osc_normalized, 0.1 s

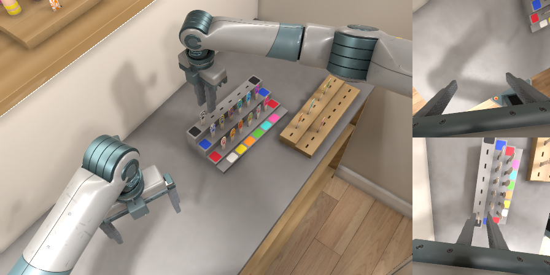R 728 33 168, 1 0 -100, -96 -29 0, 28. L 471 316 213, 0 0 -100, 0 -100 0, 128. Base. Camera 123 288 952, 53 -21 -82, -47 -88 -8

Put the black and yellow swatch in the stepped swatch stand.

[-0.024, -0.139, 0.000, 0.000, 0.000, 0.000, 0.57, 0.000, 0.000, 0.000, 0.000, 0.000, 0.000, -1.00, 0.000, 0.000, 0.000]
